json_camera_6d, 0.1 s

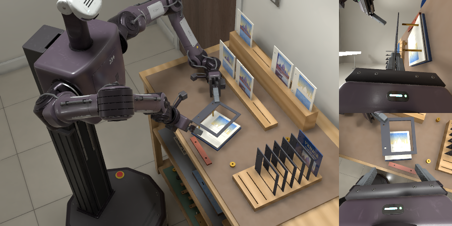R 71 47 1760, 49 27 83, 72 42 -56, 110. L 196 -48 1908, 3 76 -64, 10 64 76, 2. Base. Camera 1498, -6 -67 -74
{"right": {"position": [0.071, 0.047, 1.760], "rotation": [0.498, -0.867, -0.012, 0.716, 0.419, -0.558], "gripper": 0.110}, "left": {"position": [0.196, -0.048, 1.908], "rotation": [-0.995, 0.087, 0.051, 0.095, 0.639, 0.763], "gripper": 0.002}, "base": [0.000, 0.000, 0.000]}

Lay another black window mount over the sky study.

{"right": {"position": [0.070, 0.047, 1.760], "rotation": [0.498, -0.867, -0.012, 0.716, 0.419, -0.558], "gripper": 0.110}, "left": {"position": [0.198, -0.043, 1.912], "rotation": [-0.995, 0.091, 0.052, 0.098, 0.640, 0.762], "gripper": 0.000}, "base": [0.000, 0.000, 0.000]}
